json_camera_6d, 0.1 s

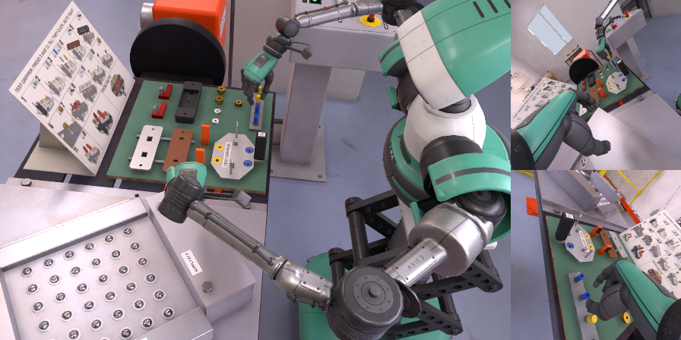R 6 -210 1391, -7 68 73, -75 44 -49, 15, tips 15 26 124, 15 68 125, 6 43 74, -10 40 66, -22 39 60. L -123 58 994, -8 51 85, 1 86 -51, 67, tips 15 -6 125, 24 -88 126, 6 -88 125, -10 -40 66, -21 -39 59. Base. Camera 951, 7 -68 -73
{"right": {"position": [0.006, -0.210, 1.391], "rotation": [0.657, 0.580, -0.482, -0.751, 0.444, -0.489], "gripper": 0.015, "thumb": [0.015, 0.026, 0.124], "index": [0.015, 0.068, 0.125], "middle": [0.006, 0.043, 0.074], "ring": [-0.010, 0.040, 0.066], "little": [-0.022, 0.039, 0.060]}, "left": {"position": [-0.123, 0.058, 0.994], "rotation": [0.997, 0.035, 0.071, 0.006, 0.858, -0.514], "gripper": 0.067, "thumb": [0.015, -0.006, 0.125], "index": [0.024, -0.088, 0.126], "middle": [0.006, -0.088, 0.125], "ring": [-0.010, -0.040, 0.066], "little": [-0.021, -0.039, 0.059]}, "base": [0.000, 0.000, 0.000]}

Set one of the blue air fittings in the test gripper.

{"right": {"position": [0.004, -0.201, 1.399], "rotation": [0.650, 0.584, -0.486, -0.757, 0.439, -0.484], "gripper": 0.014, "thumb": [0.015, 0.026, 0.124], "index": [0.015, 0.068, 0.125], "middle": [0.006, 0.043, 0.074], "ring": [-0.010, 0.040, 0.065], "little": [-0.021, 0.039, 0.060]}, "left": {"position": [-0.123, 0.058, 0.994], "rotation": [0.997, 0.036, 0.071, 0.006, 0.858, -0.514], "gripper": 0.068, "thumb": [0.015, -0.006, 0.125], "index": [0.024, -0.088, 0.126], "middle": [0.006, -0.088, 0.125], "ring": [-0.010, -0.040, 0.065], "little": [-0.021, -0.039, 0.059]}, "base": [0.000, 0.000, 0.000]}
